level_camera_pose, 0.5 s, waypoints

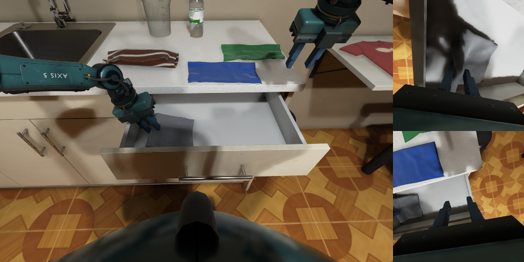R 262 235 446, 0 96 26, 100 0 0, 39. L -144 444 415, 37 93 4, 93 -37 0, 25. Base. Head 0 48. Camera 1268, 0 74 67, 100 0 0
R566559362500596526600500500039 L464611354537593504593463500025 B500500500 E500500

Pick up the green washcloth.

L460602354536593504593464499029
